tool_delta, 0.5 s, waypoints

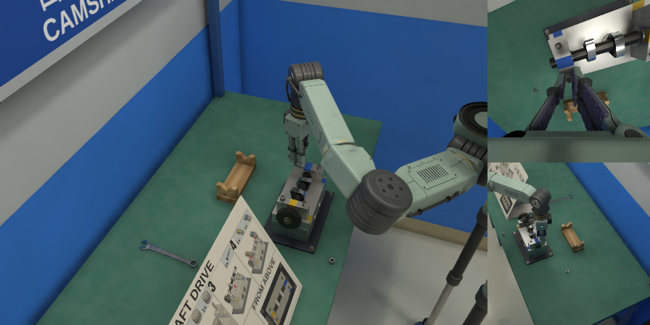R 130 795 905, 0 100 0, -63 0 -77, 11. Base. Camera 945, -2 67 74, 100 3 0

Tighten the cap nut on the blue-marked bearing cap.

R499501500500500528515 B500500500
